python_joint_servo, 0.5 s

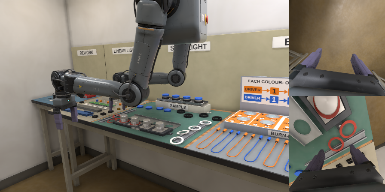R joints 3 3 -3 92 12 -83 34, 495 -276 69, 21 -7 -97, 67 74 9, 80. L joints 12 -3 -2 91 -11 -104 13, 500 199 132, 0 0 -100, 0 100 0, 94. Torso joints 569. Base. Camera -195 994 450, 36 -91 -21, -93 -35 -6
right.servo_j([0.055, 0.057, -0.058, 1.600, 0.214, -1.441, 0.586])
right.gripper.move(0.080)
left.servo_j([0.218, -0.054, -0.031, 1.587, -0.196, -1.811, 0.233])
left.gripper.move(0.094)
torso.move(0.569)
base.move(0.000, 0.000, 0.000)

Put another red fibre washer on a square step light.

right.servo_j([0.055, 0.046, -0.048, 1.543, 0.208, -1.381, 0.583])
